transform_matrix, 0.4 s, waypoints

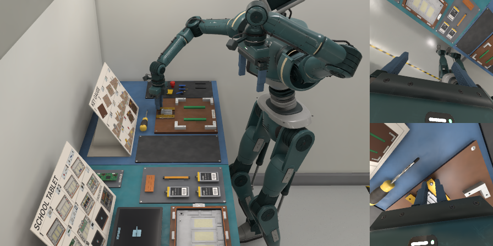R 437 -387 31, 0 0 -100, -72 -69 0, 19. L 360 379 521, 0 0 -100, 0 -100 0, 110. Base. Camera 960 1428 1109, -29 -80 -53, -94 34 0
right matrix: 0.691 -0.723 -0.003 0.437 -0.723 -0.691 -0.001 -0.387 -0.001 0.002 -1.000 0.031; gripper: 0.019
left matrix: 1.000 0.000 0.000 0.360 0.000 -1.000 0.000 0.379 0.000 0.000 -1.000 0.521; gripper: 0.110
base: 0.000 0.000 0.000

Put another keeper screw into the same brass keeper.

right matrix: 0.696 -0.718 -0.003 0.437 -0.718 -0.696 -0.001 -0.389 -0.002 0.003 -1.000 0.046
